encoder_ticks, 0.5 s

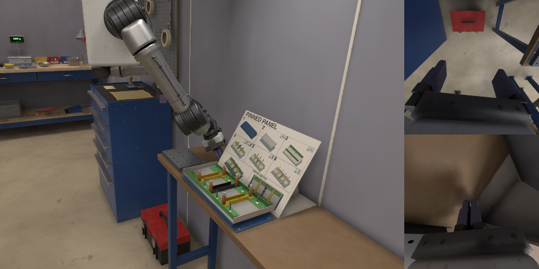R joints 31 14 -78 76 6 -77 12, 454 -69 43, 42 -23 -88, 77 -43 48, 3. L joints -27 45 7 126 43 -94 20, 265 411 210, 0 0 -100, 0 -100 0, 94. Torso joints 632. Base. Camera -41 -1246 625, 30 89 -35, 95 -31 3
2399,2209,1160,2915,2111,1176,2179,3,1746,2558,2131,3479,2540,974,2274,94,632,0,0,2048

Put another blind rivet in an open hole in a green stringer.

2432,2267,1189,3092,2197,1051,2155,0,1746,2559,2132,3480,2540,973,2275,94,632,0,0,2048
